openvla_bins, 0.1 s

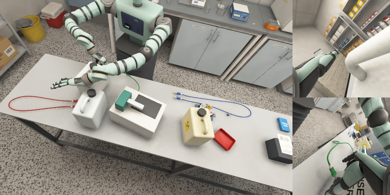R -298 -196 992, -18 70 69, 95 32 -8, 61, tips 13 -10 103, 13 89 104, 5 36 63. L -405 -41 794, -53 54 65, 80 6 60, 25, tips 46 -87 62, 23 -121 81, 4 -129 86. Base. Camera 853, 11 -52 -85

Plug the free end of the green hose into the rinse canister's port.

128 127 128 128 128 128 191 128 128 128 128 128 128 128 128 128 128 127 128 128 128 128 79 128 128 128 128 128 128 128 128 128 128 128 128
